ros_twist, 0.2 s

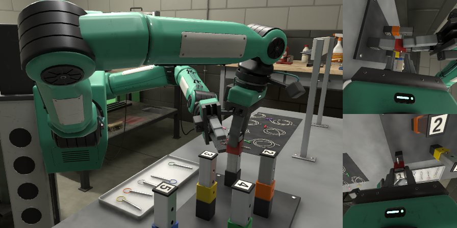R 432 -475 127, -12 12 -99, -71 -71 0, 29. L 408 -447 109, -10 -97 -20, -19 -18 96, 26. Camera 163 -1027 354, 21 94 -28, 98 -21 1

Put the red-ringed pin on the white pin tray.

right_twist: {linear: {x: 0.000, y: 0.000, z: 0.000}, angular: {x: 0.00, y: 0.00, z: 0.00}}
right_gripper: {position: 0.000}
left_twist: {linear: {x: 0.000, y: 0.000, z: 0.000}, angular: {x: 0.00, y: 0.00, z: 0.00}}
left_gripper: {position: 0.026}
